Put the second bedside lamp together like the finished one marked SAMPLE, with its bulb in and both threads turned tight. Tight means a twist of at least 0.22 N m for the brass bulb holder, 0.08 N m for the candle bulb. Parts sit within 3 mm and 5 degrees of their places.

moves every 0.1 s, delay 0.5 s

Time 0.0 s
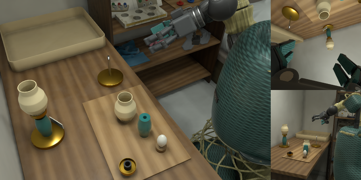C545 R514611419416554503479473406112e570545532

hold
B495500500
B483500500
B468500500
B456500500
B449500500
B449500500
B455500500
B466500500
B481500500
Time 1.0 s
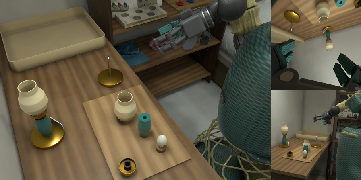C545 R526611418416554503479473406112e583545531

hold
hold
hold
hold
R498504496494504499466
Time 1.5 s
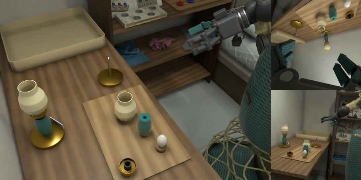C545 R547610416416553503480473406112e603545530

R494510493486510497500
R491514489480515496500e484501487
R491516487476518496500e480503485
R490519486475520495500
R489519486475520495500
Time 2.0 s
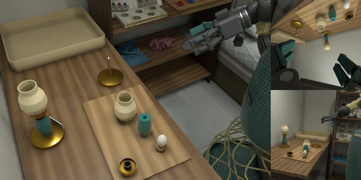C545 R546611416416554503477470408107e603545529

R490518486475521495500e481504485
R490518486475522495500e480505485
R489519486476522496500e481505484
R489518486477523496500e482506485
R490518487477524495500e483506485
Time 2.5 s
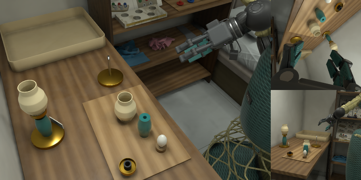C545 R541620409423563505447439441078e593545520

R490518487477524495500e483506485
R490519487479525496500e484506484
R490519487479525496500e484507484
R490519487480526496500e484507485
R489518488480527496500e485507484
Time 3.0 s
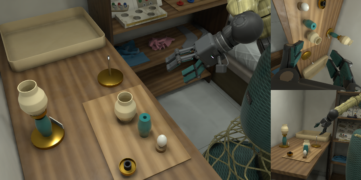C545 R535630402431573506427431499078e583548512

R490519487481527496500e485507484
R490519487482527497500e486507485
R490520489483528497500e486507485
R490520489483528496500e487508486
R489519489483528496500e488508486
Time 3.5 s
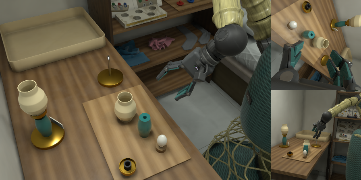C545 R530641395441581507437449558078e575552503

R490520490484529497500e488508486
R490520491485529497500e488508486
R490520493487528497500e489508487
R492517496490523497500e491507491
R495512497493516498500e494505494
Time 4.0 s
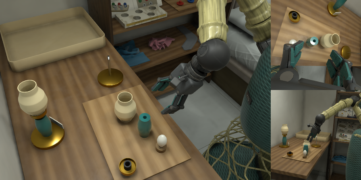C545 R524652389452587508476477594078e567556494

R498506499496509499500e497502497
Re499501500
hold
hold
hold
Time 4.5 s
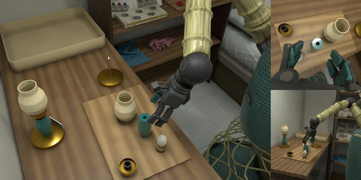C545 R519661385460591509518498598078e563559489

R496509501
R492520502
R488530503e487513496
R486535504e484517496
R485535504e484517495
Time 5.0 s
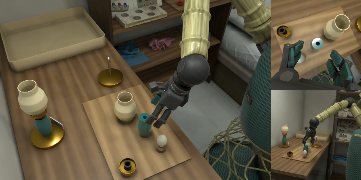C545 R519662385461592509523500597078e562560488

R487532504e486514494
R491524502e489511496
R493516502
R496508501
hold
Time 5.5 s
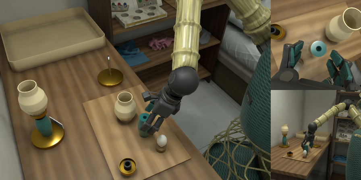C545 R513677387462592509523500597078e555567485

hold
R501499500500500500460
R500499500500500500460
R500500500500500500460
R500500500500500500460
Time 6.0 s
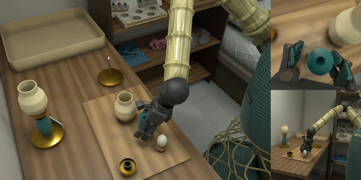C545 R509685388461592509523500597078e552570484

R500501500500500500490
R500500500500500500490
R500500500500500500490
hold
hold
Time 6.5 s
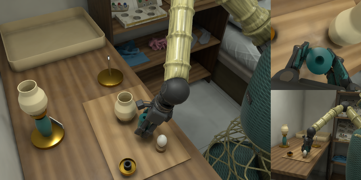C545 R509685388461592509523500597051e552570484

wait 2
R503490502
R508480507e510490513
R516472518500498500500e516486527
R521470530500497500500e521484539
R516469539500496500500e524486549
R507470544500496499500e524491554
R498472546500496499500e523497555
R491472547500497500500e523501554
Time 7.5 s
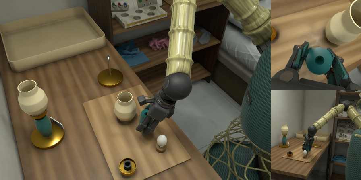C545 R512679390461592509522500597051e554568486

R487474547501497500500e522505551
R483475546501496499500e521508548
R480476545500496499500e519510545
R478477545500497500500e518512542
R476478544501497501500e517513537
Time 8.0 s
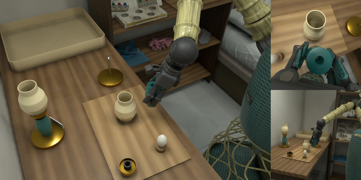C545 R515663415461592505514501599051e568563518

R473480543501496501500e515514533
R470481542500496500500e512514529
R468482541500497500500e509515525
R466484539501497500500e506515520
R464487537501496501500e502514516
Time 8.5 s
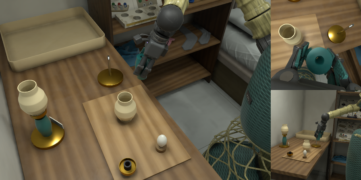C545 R504650439461592503507500600051e578569543

R461492532500496501500e497513510
R460496525500497501500e491512504
R466502514501498501500e488510497
R475504504501498501500
R488503499
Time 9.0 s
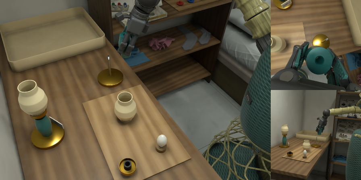C545 R488642459461592501501500600051e582575554

R497499498
hold
hold
hold
hold
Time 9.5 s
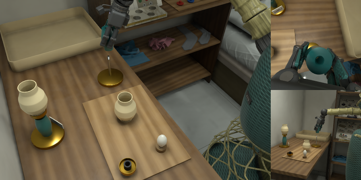C545 R470642469461592499496499600051e578582556

hold
R501498498
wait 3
R501509500
R501518500
R500520500
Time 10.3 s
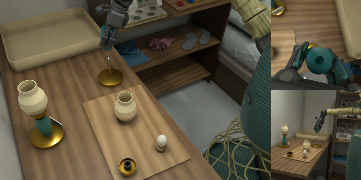C545 R470642468460592499496499600051e577581555

R500517501e496508504
R501516500
R501518500499500501500
R500524499
R501532499500500500500e492511502
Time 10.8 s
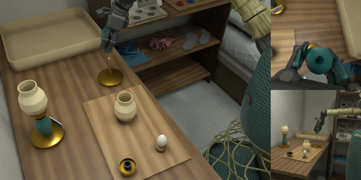C545 R470648468460592499496499600051e576583555

R500537500e490514502
R500537500e491514502
R501534500e492512501
R501531499e493510500
R501523499e494508500
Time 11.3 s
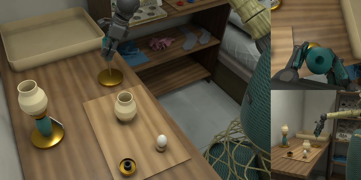C545 R470659468460591498496500600051e573587557

R501514500
R501505500
hold
hold
R501501499500500500527
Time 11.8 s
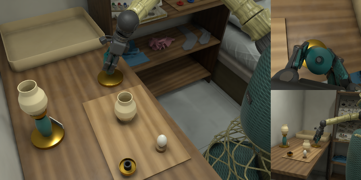C545 R470677468460592499496500600051e570592557

hold
hold
R500500500
hold
hold
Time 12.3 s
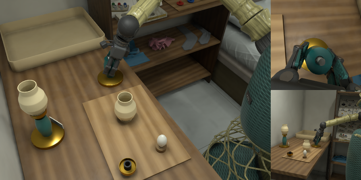C545 R470681469460592498496500600052e569594557

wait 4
R500500500
hold
hold
R504490500
R509478500501499500500
R515465497502495499500e514487504
R519459492505489498503e514486502
R520458482508482497500e508483494
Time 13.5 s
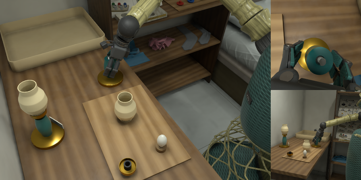C545 R470681469460592498496500600078e569594557

R519462471510476496500e500482486
R517469460511473495500e491483477
R515478454510472495500e485486471
R512485450509473495500e481488467
R510488448509473495500e477491464
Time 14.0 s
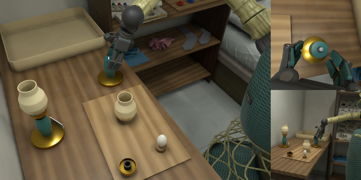C545 R477666467461592499485495599081e575587558

R509492447509472495500e476494463
R508496446508472495500e475497462
R507498446507473495500e475500461
R506500447506473496500e475503461
R506503447506472496500e476506460
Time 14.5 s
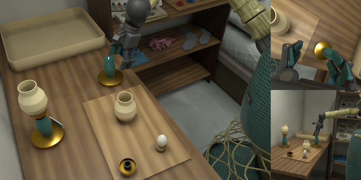C545 R486652444469595499439481577081e567579542

R506504447506472496500e476507459
R505505446505472495500e476510458
R504506447504472495500e477512457
R504509447504472496500e478515457
R504510448503472496500e479517456
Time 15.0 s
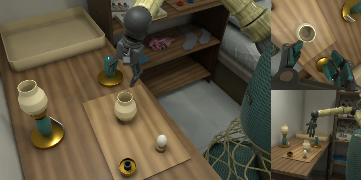C545 R490651415478598500408479533081e554580520

R504512448503472496500e481518455
R503514449503472496500e482521455
R503518449502471496500e483524455
R503521451501471496500e485525456
R503525456501473496500e487527459
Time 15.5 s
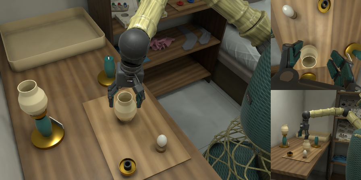C545 R493655387487599500403487479081e542587496

R502528462501475496500e489528465
R501527474500480497500e491525476
R501521486499486498500
R501511495499493499500
hold
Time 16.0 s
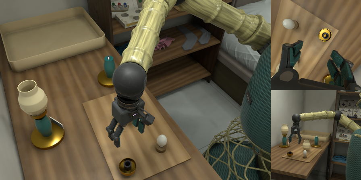C545 R495664359496600500427497432081e533600472

hold
hold
hold
hold
R500510501
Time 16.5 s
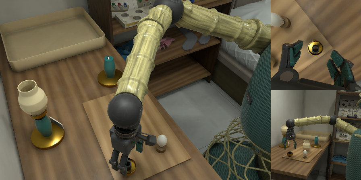C545 R495674349500600500448500415081e531608464

R500522501
R499531501e495515501
R499532501e494518501
R500527501e495515500
R500518501
R501509500
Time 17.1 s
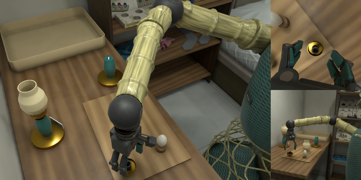C545 R495679350500600500448500415081e530609464

hold
hold
R500499500500500500460
R500500500500500500460
R500500500500500500460
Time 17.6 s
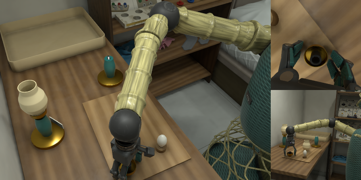C545 R495691350500600500448500415081e528615465

R500500500500500500460
R500500500500500500490
R500500500500500500490
R500500500500500500490
hold
hold
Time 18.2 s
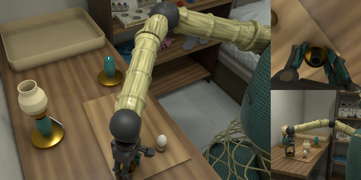C545 R495691350500600500448500415056e528615465

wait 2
R500489501
R500476503500499500500e503489504
R499462510500497500500e505483510
R498455518500496500500e506480517
R497454528500496500500e506479526
R496459536500496500500e506482533
R494465542501496500500e507485537
R494469545501496499500e507489539
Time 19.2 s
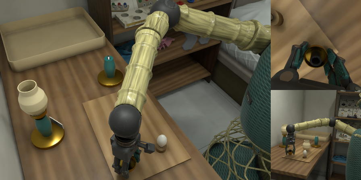C545 R495682352500600500449500414056e529611467

R493472548500496499500e508489541
R494475550500495499500e509491542
R493478551501495500500e510494542
R493480551501496500500e511496542
R493483552500496499500e512497542
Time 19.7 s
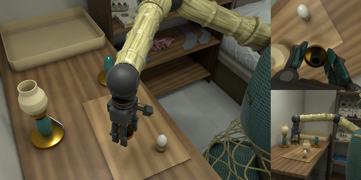C545 R492661372499600500456500410056e533602485

R493485553500495499500e513499542
R492487554501496500500e514501541
R493488554501496500500e515502539
R493490554501495500500e515504539
R493492554500495500500e516505538
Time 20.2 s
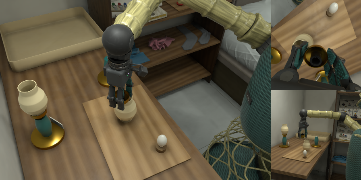C545 R488650399500600499464499407056e538599509

R493494554500496499500e516506536
R493496554501496499500e517507535
R492499554501496500500e517508534
R493504554501496500500e517511533
R493510551500496500500e517512531
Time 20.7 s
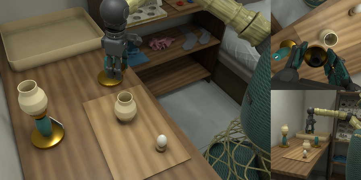C545 R484644428499600499472499404056e546600531

R494516545500496500500e515515528
R496518531501497500500
R498517518501498500500
R499510506
R500503501500499500500
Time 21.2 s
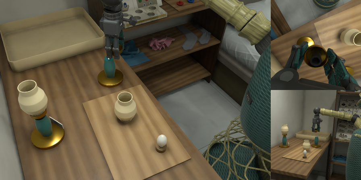C545 R480645458500600500480499402056e556606550

hold
hold
R492503501
R485507503
R482511503e492508495
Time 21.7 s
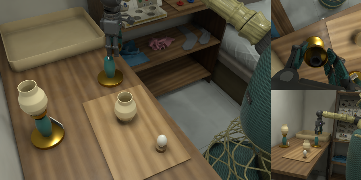C545 R478652467500600500483500401056e558610556

R484511502
R491510501
R497509500
R500508500
R500508500
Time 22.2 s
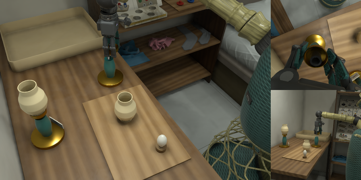C545 R473655468500600500484500401056e556612554

hold
hold
R501501499500508500500
R500502499500519500500e500500500
R500502499500533500500
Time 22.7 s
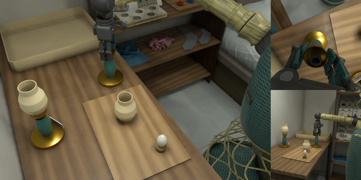C545 R471660469500600500484500401056e555614554

R500502499500545500500e502493499
R500502499500551500500
R500502499500552500500e502492498
R500502499501552500500
R500502499501552500500e502491497
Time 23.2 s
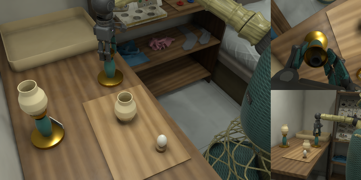C545 R470661469500600500458500409056e555613553

R500502499500552500500
R500502499500551500500e503489497
R500502499501552500500e502491497
R500502499501552500500
R499502499501552500500e503488495
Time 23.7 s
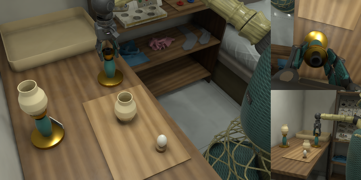C545 R470661469500600500404500473056e557608553

R499502499501552500500
R499502500501552500500e503487495
R500502500501551500500
R500503500501551500500e503487494
R500503500501552500500
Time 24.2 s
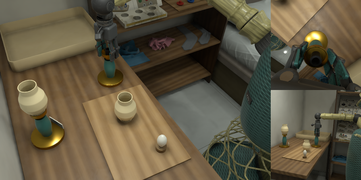C545 R470661469500600500429500571056e559602551

R500503500501552500500e503486493
R500503500501552500500
R500503500501552500500e503485491
R500503500501552500500
R500503500501552499500e504484489
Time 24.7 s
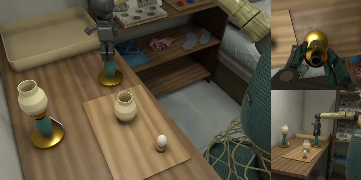C545 R470661469500600499518501598056e561594548

R500503500501552499500
R500503501501551499500e504484488
R500503501501549499500
R500503501501539499500e502488490
R500503500501526499500
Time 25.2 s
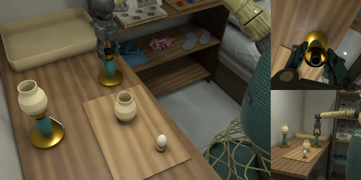C545 R470661469499600499591501541056e563585544

R500503501500512499500
R500503501500504499500
hold
hold
R500503500500500499516
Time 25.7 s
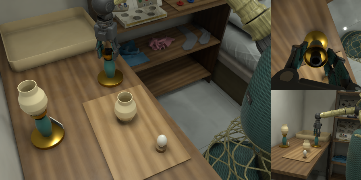C545 R470661469499600500595501470056e565579539

hold
R500502500
hold
R501498499500495500500
R500496500500488500500
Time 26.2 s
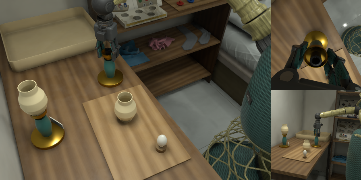C545 R470661469500600500593500463060e566577538

R500496500500474500500e498509507
R500498499500458500500e496516512
R500500500500448500500
R500501500500445500500e495519513
R501500499500446500500
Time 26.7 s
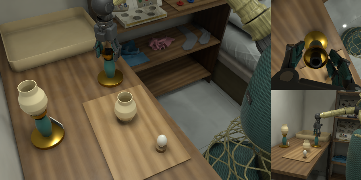C545 R470661469500600500596500471072e565578538

R500500500500447500500e494520511
R500500499500447499500
R500501499500447499500e495517508
R500500499500448500500
R500500500499448500500e496516508
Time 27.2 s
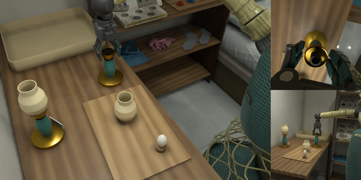C545 R471661469500600500581500558072e563587544

R500499500500447500500
R500500500500447500500e495515505
R500500499500448500500
R500501500500448499500e496515505
R500500500500447500500
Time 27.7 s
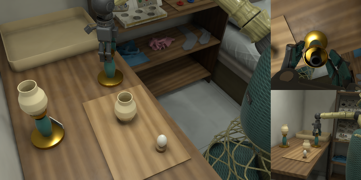C545 R471661469500600500496500600072e560596549

R500500499500447500500e496514504
R501499499500448500500
R500500499500448499500e496513503
R500500499500447500500
R500500500500447500500e497512503
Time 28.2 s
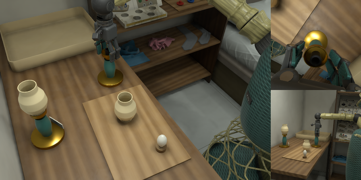C545 R470661469500600500414500552072e558603551

R501500500500448500500
R500500500500448500500e497511502
R500500499500447500500
R500500499500447499500e497511502
R500499500500448499500
